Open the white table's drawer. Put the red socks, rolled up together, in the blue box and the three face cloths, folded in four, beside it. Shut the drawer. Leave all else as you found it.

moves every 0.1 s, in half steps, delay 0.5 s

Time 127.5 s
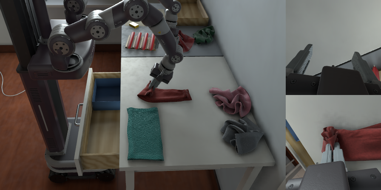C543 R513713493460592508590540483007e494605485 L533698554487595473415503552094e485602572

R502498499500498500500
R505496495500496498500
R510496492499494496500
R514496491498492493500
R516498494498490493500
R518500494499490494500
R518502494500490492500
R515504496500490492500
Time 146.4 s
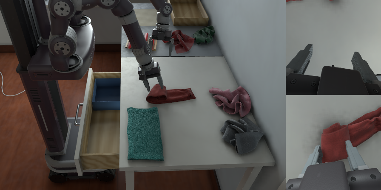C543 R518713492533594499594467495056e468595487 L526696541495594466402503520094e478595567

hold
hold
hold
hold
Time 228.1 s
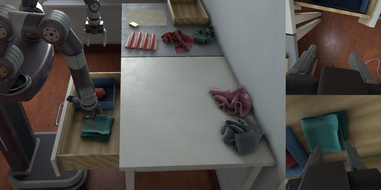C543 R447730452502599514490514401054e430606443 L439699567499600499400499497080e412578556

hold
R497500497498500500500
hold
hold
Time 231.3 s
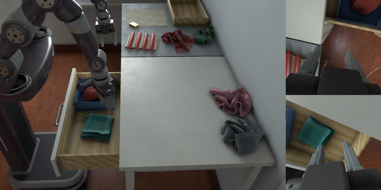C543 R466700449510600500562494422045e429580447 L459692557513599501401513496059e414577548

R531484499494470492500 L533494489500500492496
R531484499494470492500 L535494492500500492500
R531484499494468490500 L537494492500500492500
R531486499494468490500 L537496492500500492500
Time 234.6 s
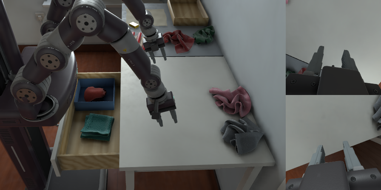C543 R529690416533594502594467505045e464581414 L526689517534594502406534496044e459584512

hold
hold
hold
L511502496500500498500
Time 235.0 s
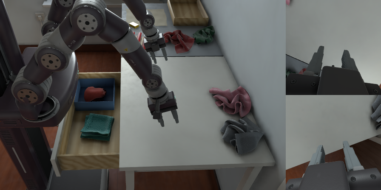C543 R528689416534594501594466505045e465580413 L526689518534594502406534496044e459583512

L530508493499500494500
L552514490500500492500
L567518485501500488500
L574520482501500486500
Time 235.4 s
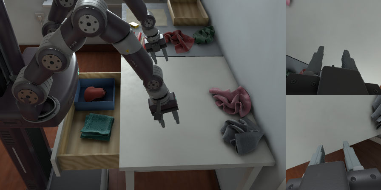C543 R529689416534594501594466505045e465581413 L526689518534594502406534496044e460584512

L574518482501500486500
L572518484499498485500
L574518484499498485500
L574518482501500486500
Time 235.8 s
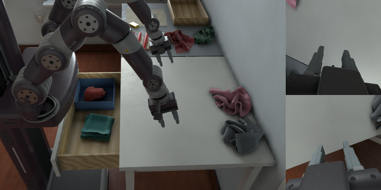C543 R529689416534594501594466505045e465581413 L535692516538592502408538496044e464587511

L574520482501500486500
L574518484501500486500
L570518483499500485500
L557512487499500487500
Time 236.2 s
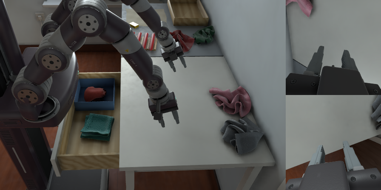C543 R529689416534594501594466505045e465581413 L551696512547588502412547495044e472597509

L539508493500500492500
L519502496
hold
L498496500500500498500
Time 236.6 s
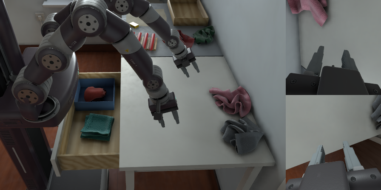C543 R529689416534594501594466505045e465581413 L570701508556583503417556496044e481613506

hold
hold
L503500497500506498500
L510504492499514496496
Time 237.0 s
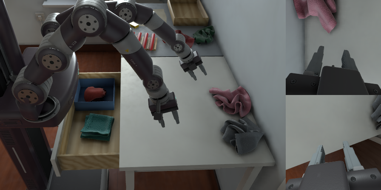C543 R529689416534594501594466505045e465581413 L576703507558581503419558496044e483618506

L515508487498522491500
L520512486498528489496
L522518485498532489500
L521520482499532487500
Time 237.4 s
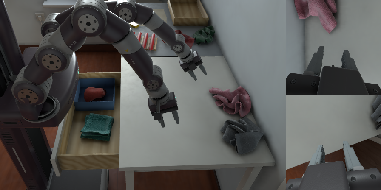C543 R529689416534594501594466505045e465581413 L576703507559581503419559496044e483618506

L520522484497524485500
L517526488497516487497
L512524491496508489500
L508518494
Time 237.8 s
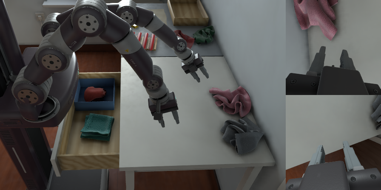C543 R529689416534594501594466505045e465581413 L580706504563577491423563510037e484622508

L501510496499500496500
hold
hold
hold
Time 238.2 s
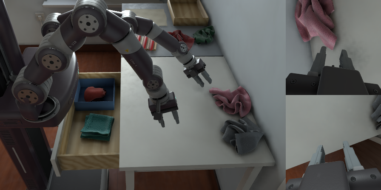C543 R529689416534594501594466505045e465581413 L584711501567571480432570521034e484635510

hold
L498500500
L498502500
L498504500
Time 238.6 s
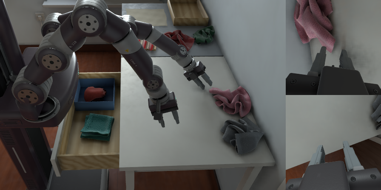C543 R529689416534594501594466505045e465581413 L585713500569569479434572520034e484641510

L498504500
L498504500
L498504500
L496498499
hold
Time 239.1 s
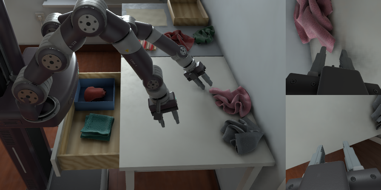C543 R529689416534594501594466505045e465581413 L585714500569569479434572520034e484641510

hold
hold
hold
hold
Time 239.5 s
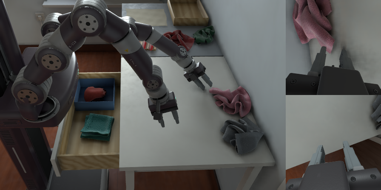C543 R529689416534594501594466505045e465581413 L585715500569569479434572520034e484642510

L500498498
L505498497
L509498496
L512498494
L514498493
L516498492500500500497
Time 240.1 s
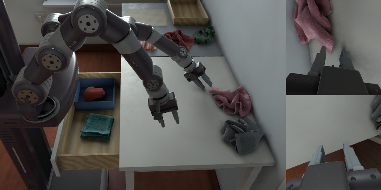C543 R529689416534594501594466505045e465581413 L586715500569569479434572520034e484642510

L516500493
L514500495
L509498496
L507498497
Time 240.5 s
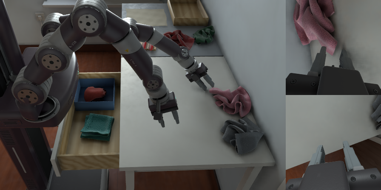C543 R529689416534594501594466505045e465581413 L588715499569570479434572520034e485644509

L500498498498500500497
L498498500498500500509
hold
hold
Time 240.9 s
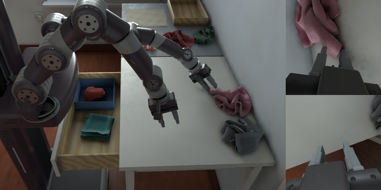C543 R529689416534594501594466505045e465581413 L592715498569570479433572520031e487649508

hold
L496498499
hold
hold
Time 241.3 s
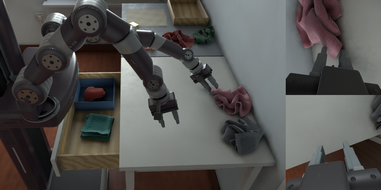C543 R529689416534594501594466505045e465581413 L593715497569570479433572520030e487652508

L494500499502502500490
L494504499502502499490
L494506501500500498490
L494502501500500500490
L491504502500500500491
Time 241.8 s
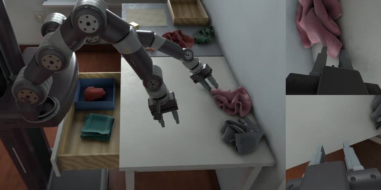C543 R529689416534594501594466505045e465581413 L593715498569570479433572520030e487653508

L491502502500500500495
hold
hold
hold
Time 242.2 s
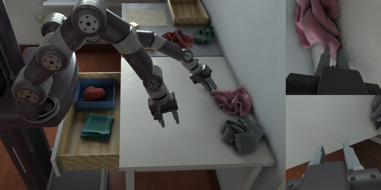C543 R529689416534594501594466505045e465581413 L592716497569570479434572521010e487653508

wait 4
L494496501
hold
hold
hold
L493492503
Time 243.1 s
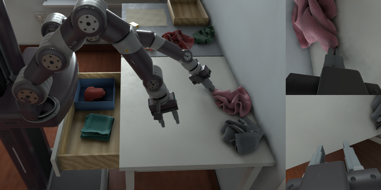C543 R529689416534594501594466505045e465581413 L592717498569570479433572521003e487652508

L489484504
L483478504500500502500
L478472505501500504500
L476472507501500504500
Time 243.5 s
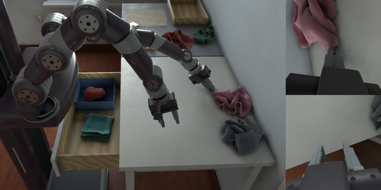C543 R529689416534594501594466505045e465581413 L591717498569570479433572521003e487651508

L474474506
L471478508500500502500
L471478508
L470480507
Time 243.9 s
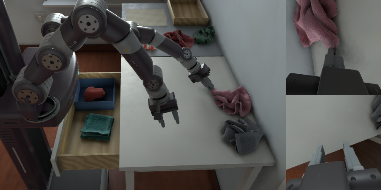C543 R529689416534594501594466505045e465581413 L589714498568570479433571521003e486643509

L468482507
L474486506
Re502502499 L481492504e487496501
L489496502
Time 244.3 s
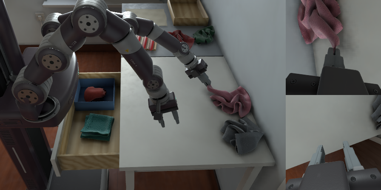C543 R529689416534594501594466505045e465581413 L585709500567571479432570521003e485635509

hold
hold
hold
hold
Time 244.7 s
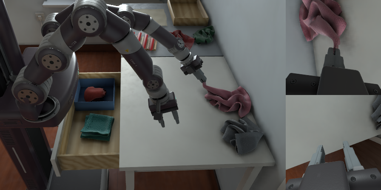C543 R529689416534594501594466505045e465581413 L579706501567571479432570521003e481629510

hold
L498498500
hold
L498498500
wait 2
L492486498501498502500
L488472499501496502500
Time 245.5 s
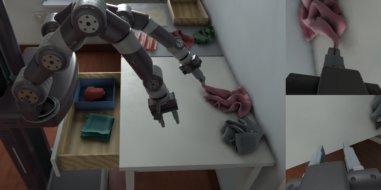C543 R529689416534594501594466505045e465581413 L578706501567572479431570521003e480629510

L482460498501494504500
L476452496501494506500
L474444498502494509500
L472442497502492509500
L470440497502492509500
L468440497502492509500
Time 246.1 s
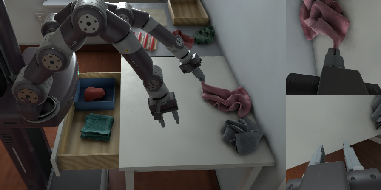C543 R529689416534594501594466505045e465581413 L577703501566572481430569520003e479625510

L466442494503492507500
L466442494501494502500
L466442494500494502500
L466442494500494502500
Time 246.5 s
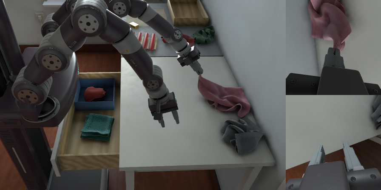C543 R529689416534594501594466505045e465581413 L572690501563576486425565517003e476607508

L464442494500494500500
L464442494500494500500
L464442494500494502500
L464442494500494502500
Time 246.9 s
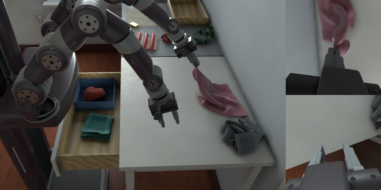C543 R529689416534594501594466505045e465581413 L566679500561578490423562514003e471597506

L464442494
L467442492500496500500
L469440493500494498500
L469440493501494496500
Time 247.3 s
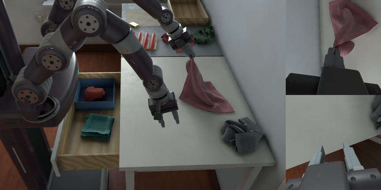C543 R529689416534594501594466505045e465581413 L558667498562578492422562510003e463587505

L469440493499496494500
L471440493499496494500
L471438493499496496500
L471440493499496496500
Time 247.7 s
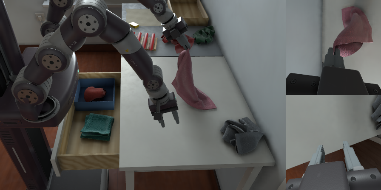C543 R529689416534594501594466505045e465581413 L551654497562578494422562507003e453578504

L473442494499496494500
L475448494
L481458495501498496500
L486470497
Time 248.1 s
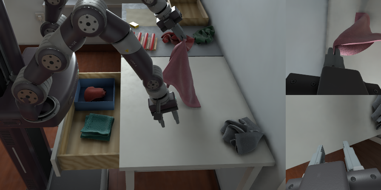C543 R529689416534594501594466505045e465581413 L545642495566575497425566504003e443572503

L492482498500498498500
hold
hold
hold
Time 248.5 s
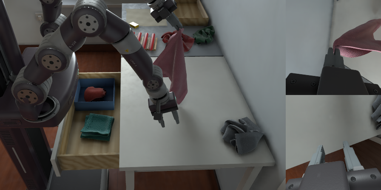C543 R529689416534594501594466505045e465581413 L539629494568573498427568502003e434567503

hold
hold
hold
hold
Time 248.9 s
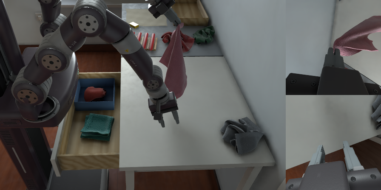C543 R529689416534594501594466505045e465581413 L537625493569572500428569502003e431566503

hold
hold
hold
hold
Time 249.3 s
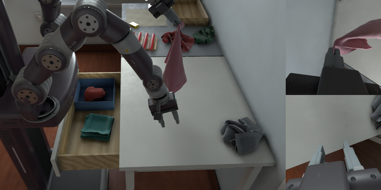C543 R529689416534594501594466505045e465581413 L537625493569572500428569501003e431566503

hold
hold
hold
hold
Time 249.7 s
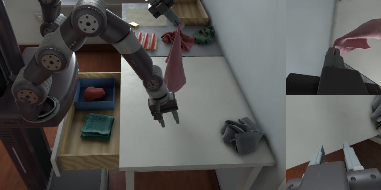C543 R529689416534594501594466505045e465581413 L537625493569572500428569501003e431566503

hold
hold
hold
hold
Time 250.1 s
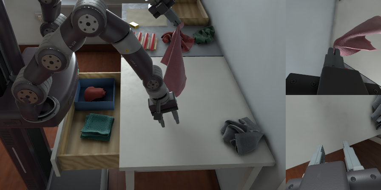C543 R529689416534594501594466505045e465581413 L537625493569572500428569501003e431566503

hold
hold
hold
hold
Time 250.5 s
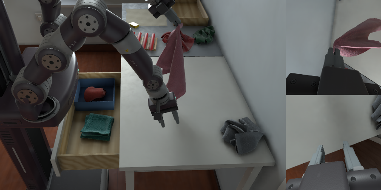C543 R529689416534594501594466505045e465581413 L537625493569572500428569501003e431566503

hold
hold
hold
hold
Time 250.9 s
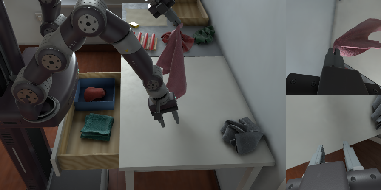C543 R529689416534594501594466505045e465581413 L537625493569572500428569501003e431566503

hold
hold
hold
hold
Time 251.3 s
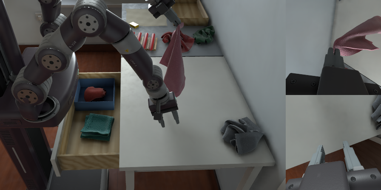C543 R529689416534594501594466505045e465581413 L537625493569572500428569501003e431566503

hold
hold
hold
hold
